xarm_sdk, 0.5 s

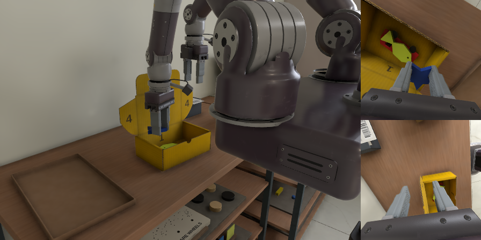R 538 -173 228, 0 1 -100, -100 0 0, 50. L 459 52 112, -1 1 -100, -33 94 1, 38. Base. Camera -161 549 428, 69 -64 -34, -68 -73 0
right.set_servo_cartesian([538.2, -173.3, 228.1, 179.8, 0.5, -89.7])
right.set_gripper_position(453)
left.set_servo_cartesian([459.5, 52.2, 112.3, 179.3, -0.1, -160.7])
left.set_gripper_position(348)
base.move(0.0, 0.0, 0.0)

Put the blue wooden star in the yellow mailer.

right.set_servo_cartesian([538.3, -173.9, 227.9, 179.8, 0.5, -89.7])
left.set_servo_cartesian([460.0, -17.0, 54.8, 179.8, -0.2, -160.7])
left.set_gripper_position(235)
